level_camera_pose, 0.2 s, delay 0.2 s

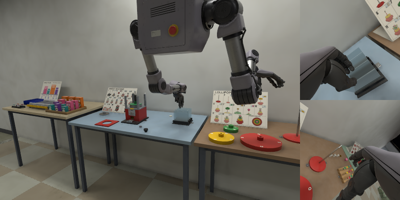R 686 170 1031, 33 92 -20, 94 -30 16, 96, tips 15 -12 123, 26 105 124, 5 106 125, -16 106 122, -40 102 103. L 249 361 1489, 1 100 4, -45 4 -89, 18, tips 15 -30 124, 22 -63 126, 5 -64 126, -11 -40 66, -27 -38 60. Base. Camera 524, -1 20 98, 100 4 0
R671542508533592480594470516096t500500500i500500500m500500500r500500500l500500500 L562590622501600504455504411018t500500500i500500500m500500500r500500500l500500500 B500500500

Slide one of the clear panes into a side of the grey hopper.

L562600622501600504455504411019t499500500r500500499l500500499
